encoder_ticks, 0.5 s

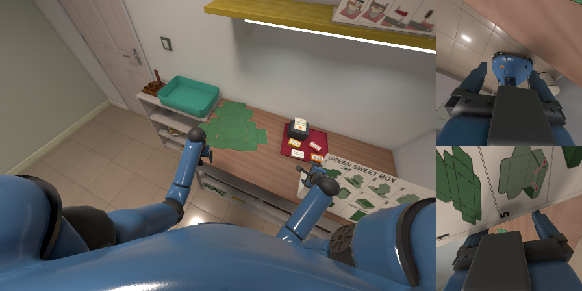R joints 40 -10 119 12 -70 72, 433 -455 996, 60 -25 -76, -71 29 -65, 94. L joints -14 11 103 0 -114 14, 479 117 988, 0 0 -100, 0 -100 0, 94. Torso joints 800. Base. Camera 101 4 1714, 55 3 -83, 5 -100 0
2504,1934,3397,2184,1252,2869,94,1890,2174,3221,2048,750,2206,94,800,0,0,2048

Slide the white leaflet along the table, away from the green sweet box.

2662,1999,3338,2277,1201,2719,94,1890,2174,3221,2048,750,2206,94,800,0,0,2048
